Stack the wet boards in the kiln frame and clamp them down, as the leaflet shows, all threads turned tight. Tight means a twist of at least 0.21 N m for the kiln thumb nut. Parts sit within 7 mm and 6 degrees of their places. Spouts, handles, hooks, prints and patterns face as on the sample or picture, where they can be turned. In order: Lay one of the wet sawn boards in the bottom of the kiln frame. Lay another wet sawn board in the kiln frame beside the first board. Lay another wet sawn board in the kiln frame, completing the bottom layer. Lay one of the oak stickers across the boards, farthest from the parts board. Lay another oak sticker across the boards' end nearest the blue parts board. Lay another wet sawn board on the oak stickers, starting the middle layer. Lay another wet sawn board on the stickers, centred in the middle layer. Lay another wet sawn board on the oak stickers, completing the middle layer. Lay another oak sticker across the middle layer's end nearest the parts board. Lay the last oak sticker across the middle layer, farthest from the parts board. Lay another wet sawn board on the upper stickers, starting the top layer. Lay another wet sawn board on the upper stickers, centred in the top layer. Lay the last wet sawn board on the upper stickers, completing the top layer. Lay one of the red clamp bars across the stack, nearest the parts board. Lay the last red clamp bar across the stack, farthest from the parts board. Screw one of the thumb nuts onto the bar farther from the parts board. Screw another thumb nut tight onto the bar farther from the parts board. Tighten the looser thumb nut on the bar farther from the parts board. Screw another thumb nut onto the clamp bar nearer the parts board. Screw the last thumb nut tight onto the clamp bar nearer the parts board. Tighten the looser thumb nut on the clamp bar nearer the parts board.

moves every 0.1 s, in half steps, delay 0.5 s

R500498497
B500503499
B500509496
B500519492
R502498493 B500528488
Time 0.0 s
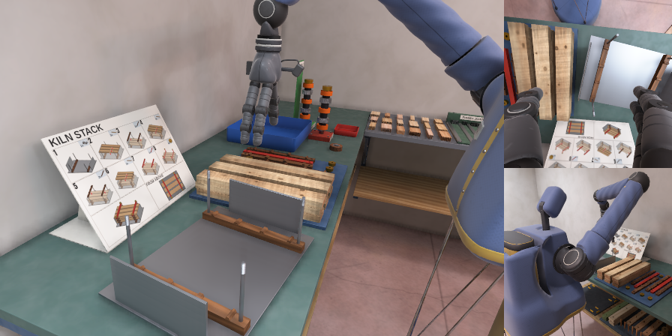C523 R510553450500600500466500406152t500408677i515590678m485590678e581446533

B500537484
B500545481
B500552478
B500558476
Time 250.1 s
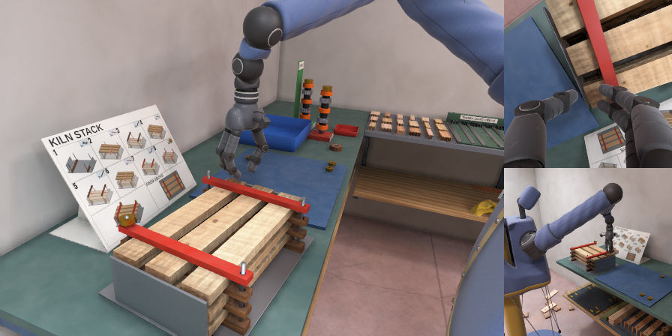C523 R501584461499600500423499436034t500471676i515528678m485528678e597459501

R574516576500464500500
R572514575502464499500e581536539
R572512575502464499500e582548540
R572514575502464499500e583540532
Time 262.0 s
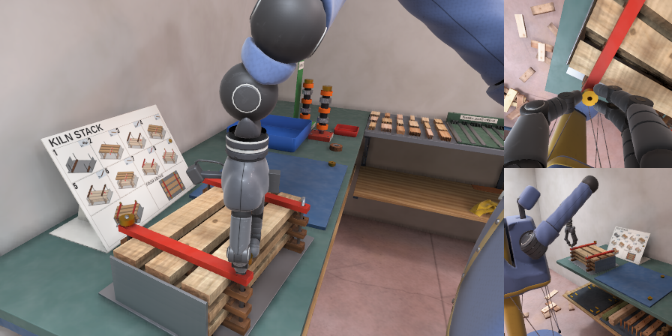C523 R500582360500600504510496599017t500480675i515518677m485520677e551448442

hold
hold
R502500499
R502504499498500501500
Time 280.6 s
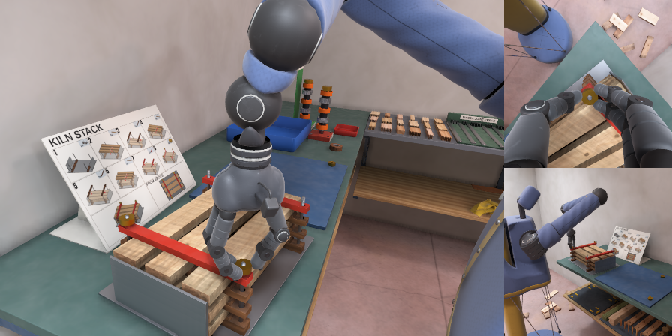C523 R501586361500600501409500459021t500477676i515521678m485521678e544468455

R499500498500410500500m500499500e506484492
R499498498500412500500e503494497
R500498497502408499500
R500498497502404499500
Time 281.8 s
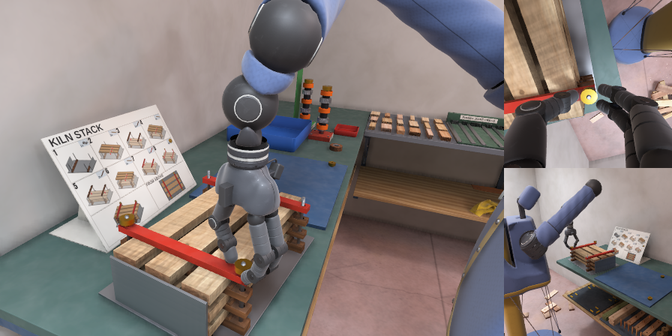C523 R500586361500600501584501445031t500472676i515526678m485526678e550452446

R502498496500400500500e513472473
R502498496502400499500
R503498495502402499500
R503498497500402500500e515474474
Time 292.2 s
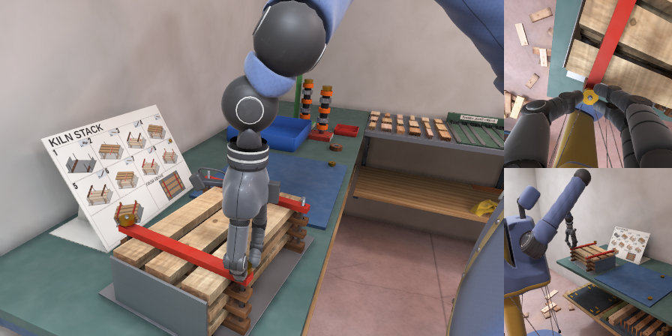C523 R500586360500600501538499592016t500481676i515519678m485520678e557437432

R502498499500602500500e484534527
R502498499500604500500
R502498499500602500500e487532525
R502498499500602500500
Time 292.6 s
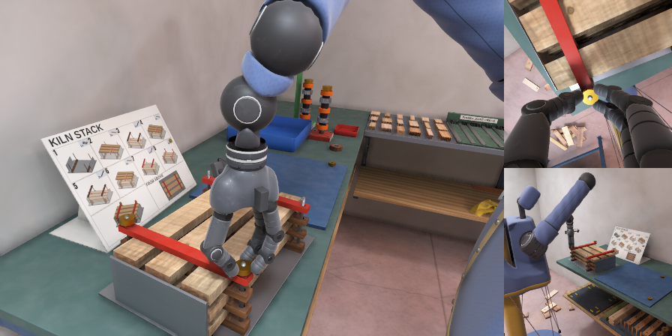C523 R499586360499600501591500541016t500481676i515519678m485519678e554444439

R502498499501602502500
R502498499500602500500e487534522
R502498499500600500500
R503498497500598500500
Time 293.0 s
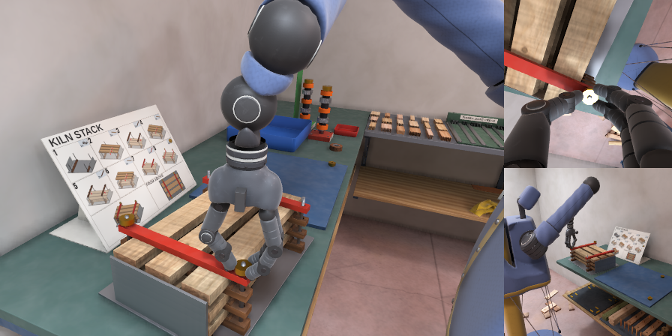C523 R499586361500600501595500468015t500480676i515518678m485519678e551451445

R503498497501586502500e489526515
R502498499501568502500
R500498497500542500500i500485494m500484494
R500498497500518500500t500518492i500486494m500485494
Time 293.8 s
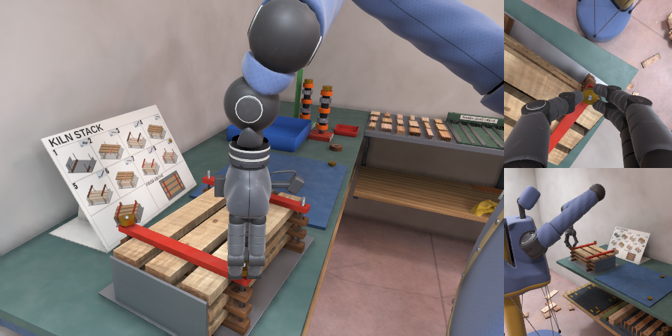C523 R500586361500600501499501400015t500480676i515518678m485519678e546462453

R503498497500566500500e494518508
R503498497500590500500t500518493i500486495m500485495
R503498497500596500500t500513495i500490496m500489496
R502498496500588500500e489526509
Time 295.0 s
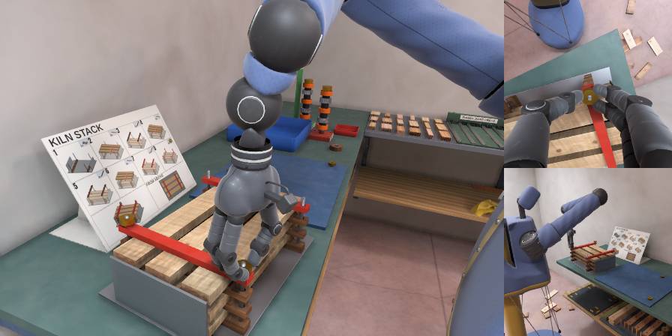C523 R501586361499600501425500434016t500480676i515518677m485519678e544469456

R500498497500562500500
R502498499500538500500
hold
hold
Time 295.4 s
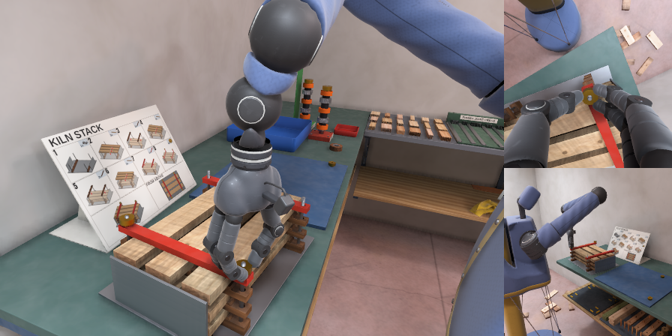C523 R501586361499600501413500450015t500481676i515517677m485520678e545465454

Ri500488495m500482493
Rt500509497i500494498m500491497
Rt500499500i500501500m500500501
Rt500498500i500502500m500501500
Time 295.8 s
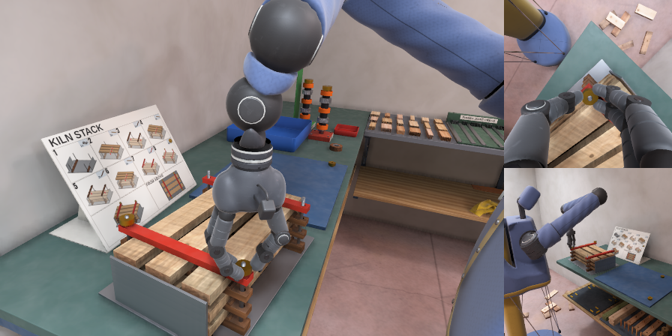C523 R501586360500600501403500476016t500480676i515517677m485520678e544468455

Rt500497500i500503500m500502500
Rt500497500i500504500m500503499
Rt500495500i500508500m500505499
Ri500509500
Ri500508500m500502500
Ri500504500
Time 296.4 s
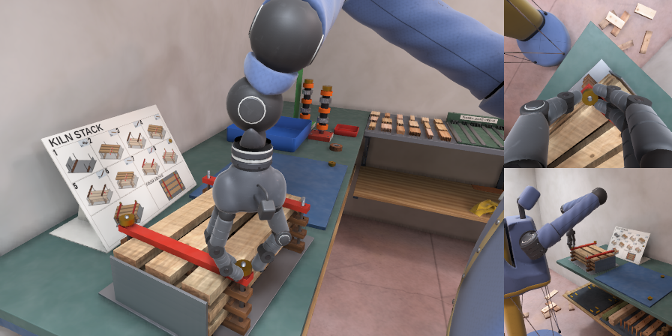C523 R501586360500600501403500477020t500477676i515518677m485523679e544468455

Ri500500501
R500498497500486500500
R497498497500464500500e503488495
R499498498502438499500i500499500
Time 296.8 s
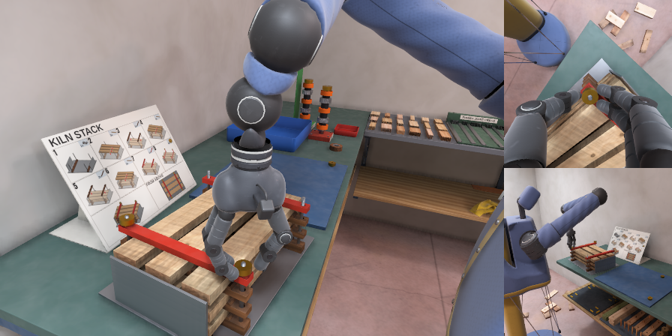C523 R501586361500600501403500477031t500473676i515527677m485527678e544468455

R499498498502416499500e509476489
R499500498500404500500
R499498498500400500500e512472490
R500498500500398500500
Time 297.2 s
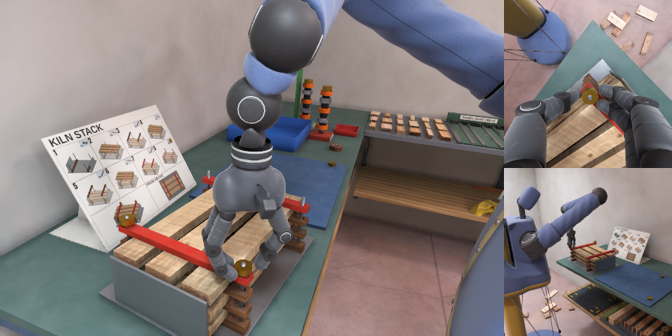C523 R501586361500600501406500465032t500473676i515527678m485527678e545466454

R499498498500400500500e511472485
R499498498502400499500
R499498496502400499500e510472481
R499498496500400500500
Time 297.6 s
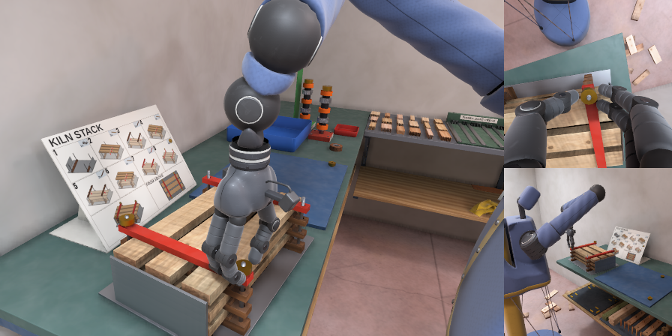C523 R500586361500600501449501414032t500473676i515527678m485527678e547461451

R499498498500402500500e513472481
R500498497500400500500
R500498497500400500500e513470475
R499498496500400500500
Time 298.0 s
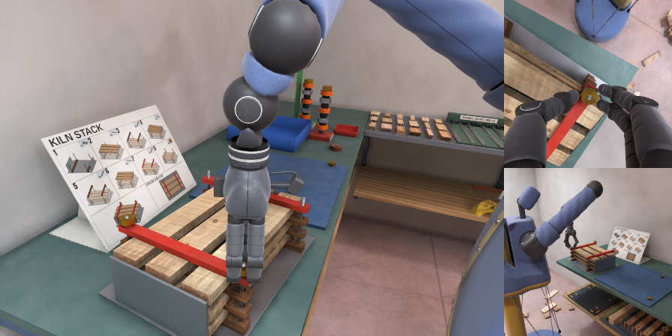C523 R500586361500600501521501402032t500473676i515527678m485527678e549454447

R499498496500400500500
R502498496500400500500e512472474
R502498496500400500500
R502496496500402500500e514472470
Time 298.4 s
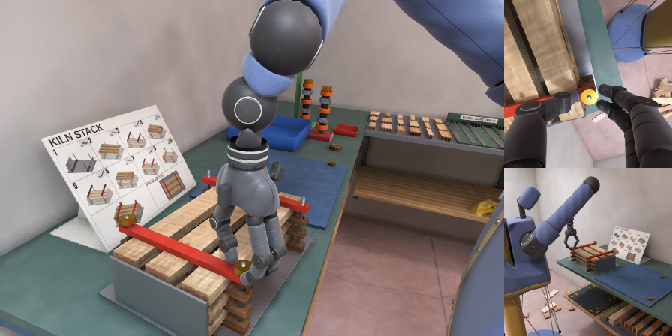C523 R500586361500600501581501442032t500473676i515527678m485527678e552447442

R502498496500400500500
R502498496500400500500e515474469
R503498497500402500500t500502500i500497500m500497500
R503498497500414500500t500504500i500495500m500495500
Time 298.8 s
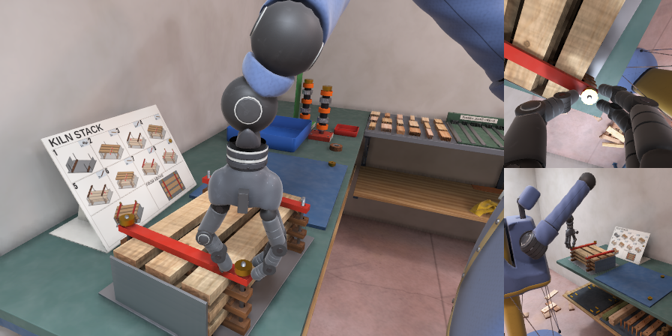C523 R499586360500600501599500512032t500473676i515527678m485527678e555441436

R502498496500434500500i500495500m500495500
R500498497500460500500t500504501i500495500m500495500e504490483
Rt500504501i500498500m500495500
Rt500504500i500500499m500499500
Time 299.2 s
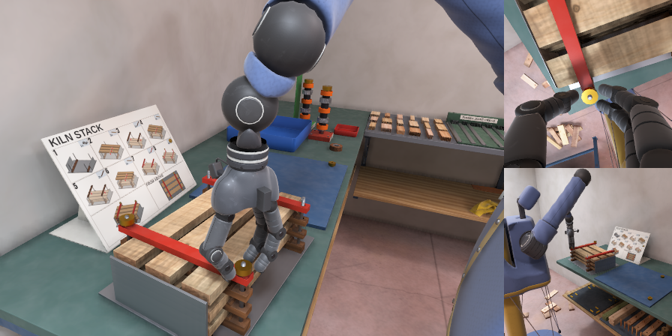C523 R500586360500600501565500576031t500473676i515527678m485526678e559435429

Rt500506500i500501500
R502498499500504500500t500503499i500497499m500497499
R502498499500534500500t500511495i500490497m500490496
R499498498500572500500t500518492i500483495m500483494
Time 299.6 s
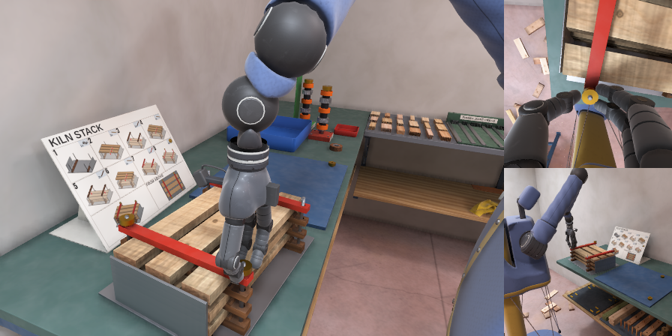C523 R500586360500600501537499593021t500478677i515522679m485521678e560432426

R499498498500594500500t500519491e482530531
R500498500500602500500t500520491i500484494m500481493
R503498495500584500500t500521490i500487495m500478492
R503498492500544500500i500490496
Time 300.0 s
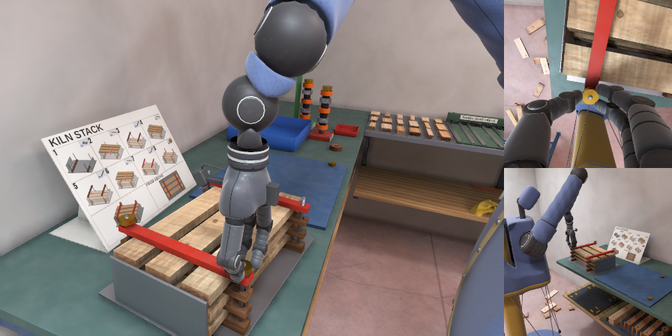C523 R500586360500600501546499589018t500480677i515521678m485521678e560433427

R503498492500514500500
hold
hold
Rt500512495i500494498m500488496
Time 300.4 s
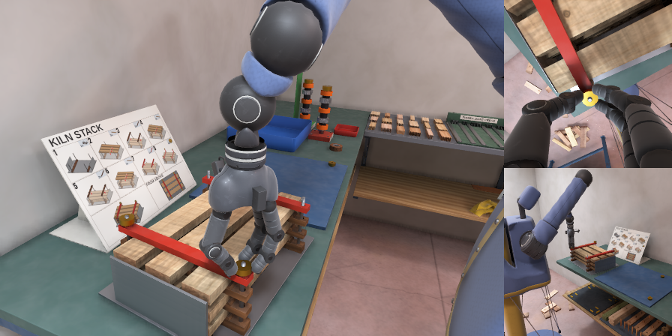C523 R499586361500600501591500542015t500481676i515516677m485521678e556439434

Rt500501500i500499500m500499500
Rt500499500i500501500m500501500
Rt500498500i500503500m500503500
R502498493t500497500i500504500m500504500
Rt500495500i500507500m500505500
Rt500494500i500508500m500503500
Ri500508500
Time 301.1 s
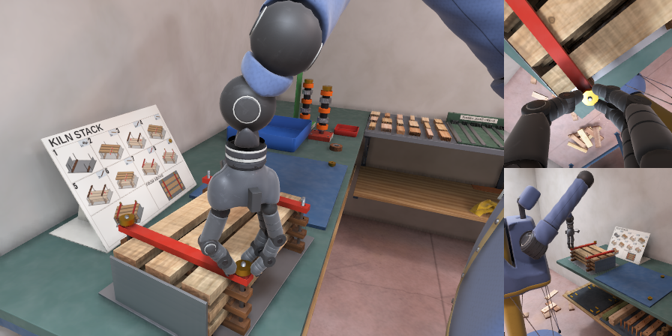C523 R499586361500600501593500536018t500479676i515517677m485522679e556439435

Ri500505500
Ri500501500
R502498499500490500500e502494490
R503498497500468500500
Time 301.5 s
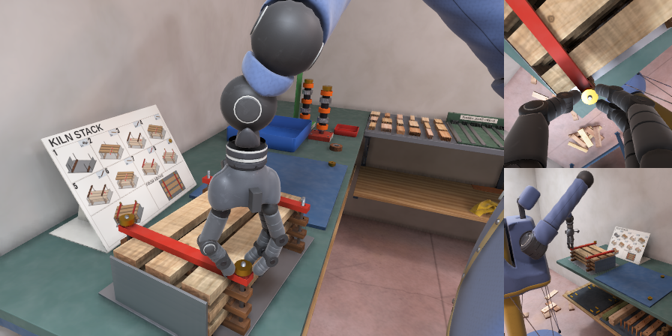C523 R499586360500600501593500536028t500474677i515524677m485527679e556440435

R505498496501446502500
R503498497500428500500
R503498497502418499500e511480472
R503498497500416500500
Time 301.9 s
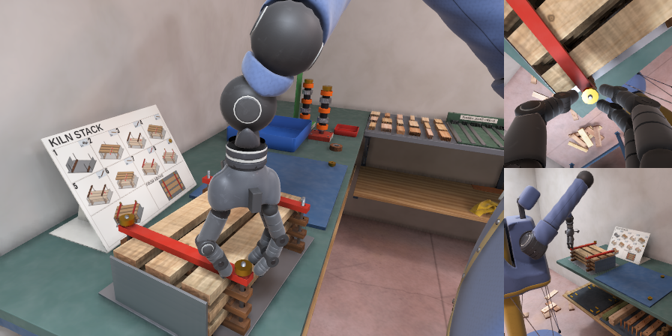C523 R499586360500600500592500539033t500472676i515528677m485527679e556439434

R503498497500422500500t500505500i500496500m500494499e512478471
R502498499500432500500
R502498496500450500500
R502498496500476500500t500505500i500496501m500495500
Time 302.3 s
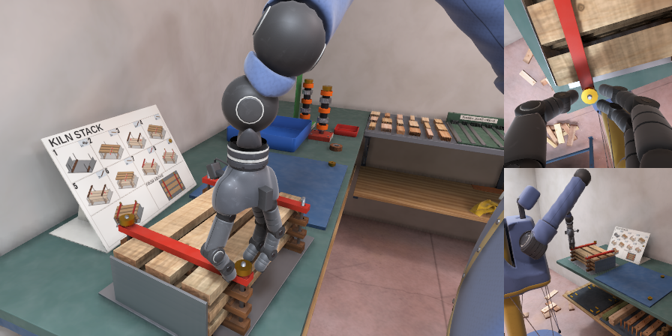C523 R500586360500600501563499578033t500472676i515527677m485527679e558435429

Rt500504500m500499500
Rt500504500i500496500m500501500
Rt500502499i500498499m500497499
R499500498500516500500t500510496i500492497m500490497
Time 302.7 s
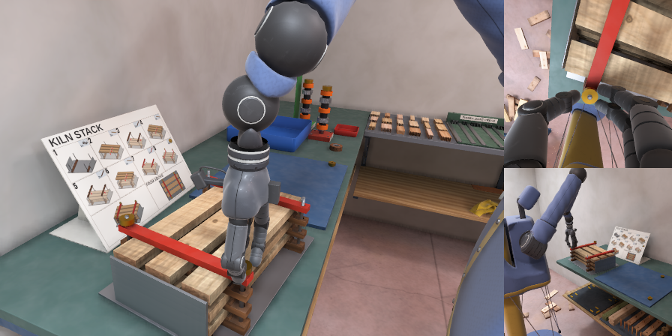C523 R500586360500600501518499598024t500476676i515524677m485522678e561431424

R499500498500546500500t500515494i500488496m500486496
R499498498500570500500e487520525
R499498498500578500500m500488496
R500498497500564500500t500516493i500489496m500485495
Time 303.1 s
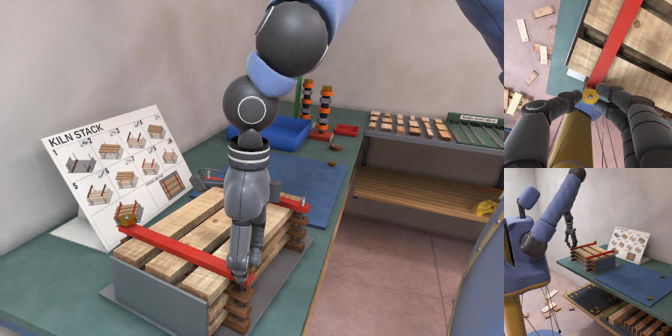C523 R500586360500600501515499599020t500479677i515522678m485522678e561430424

R503498497500536500500t500518492i500489496m500482493
Rt500520491i500489496m500478492
Ri500491496
Rt500521491i500491496m500477491
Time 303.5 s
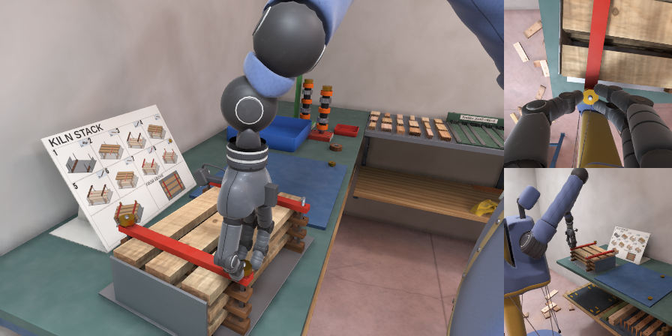C523 R499586360500600501556499583017t500481676i515519677m485521678e559434428

Rt500512496i500495498m500487496
Rt500501500i500499500m500499500
Rt500499500i500501500m500501500
Rt500497500i500503500m500502500
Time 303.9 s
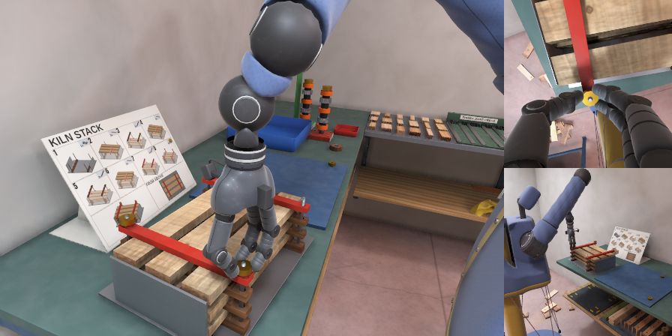C523 R499586360500600501568499573016t500481676i515516677m485522678e558435430

Rt500497500i500504500m500503500
Rt500493500i500509500m500505500
Ri500511500m500505499
Rt500495500i500511501m500502499
Ri500506501
Ri500501501m500499500
Ri500498500m500499500
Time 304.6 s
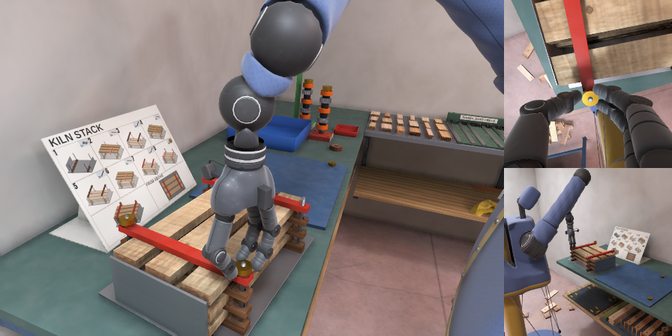C523 R499586360500600501568500573024t500476676i515520677m485527679e558435430

hold
Rm500499500
hold
hold
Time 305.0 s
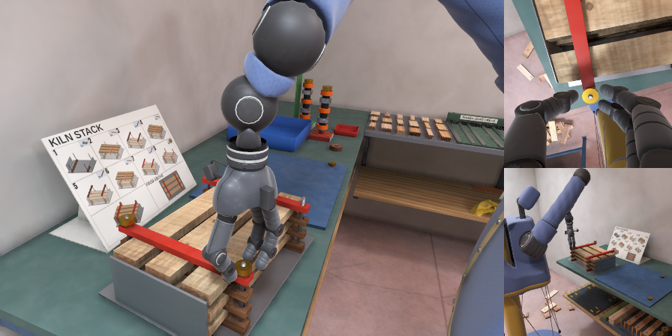C523 R500586360500600501568499573035t500472676i515530678m485529678e558435430

R502494499
R502488499
R499476498
R493466501501498502500
R478462511501496502500e519482497
R464464523500492500500e514486498
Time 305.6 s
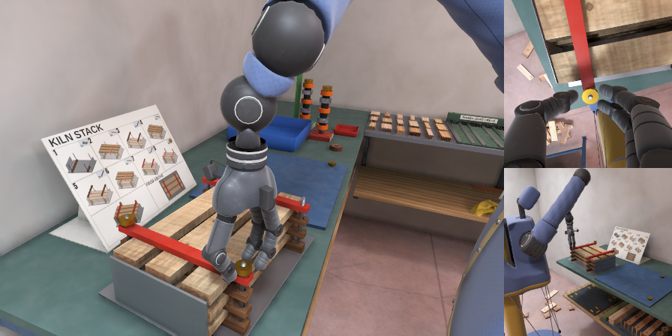C523 R499586360500600501568499573034t500471676i515528678m485528678e558435430

R443474535500488500500e504498499
R427488544500486500500e489508496
R415498549500484500500e479516491
R411500550500482500500
